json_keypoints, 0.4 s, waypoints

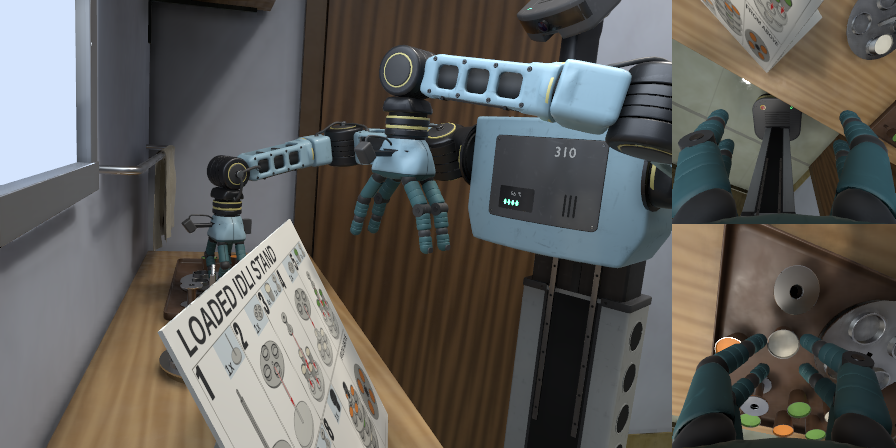R 396 -534 63, 0 0 -100, -19 -98 0, 34, tips 19 -25 131, 19 24 131, -19 25 131, -19 -25 131. L 408 -58 246, 0 0 -100, 0 -100 0, 112, tips 19 66 131, 19 -66 131, -19 -66 131, -19 66 131. Base. Camera 1002 455 386, -67 -72 -17, -74 67 7
{"right": {"points": [395.9, -534.8, 182.7, 401.0, -508.1, 62.8, 390.8, -560.7, 62.6], "thumb": [19.0, -25.3, 131.3], "index": [18.6, 24.5, 130.7], "middle": [-18.6, 24.9, 130.7], "ring": [-18.6, -24.6, 131.0]}, "left": {"points": [408.4, -58.2, 365.6, 408.1, -123.9, 245.5, 408.1, 7.8, 245.7], "thumb": [18.6, 66.1, 131.0], "index": [18.6, -66.1, 131.1], "middle": [-18.6, -66.1, 131.1], "ring": [-18.6, 66.1, 131.0]}, "base": [0.0, 0.0, 0.000]}

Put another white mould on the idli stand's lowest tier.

{"right": {"points": [397.2, -533.7, 156.8, 401.4, -511.6, 36.8, 392.9, -555.2, 36.7], "thumb": [19.0, -19.3, 131.3], "index": [18.6, 20.5, 130.7], "middle": [-18.6, 20.9, 130.7], "ring": [-18.6, -19.6, 131.0]}, "left": {"points": [408.0, -58.4, 365.8, 407.7, -124.1, 245.7, 407.7, 7.6, 245.9]}, "base": [0.0, 0.1, 0.000]}
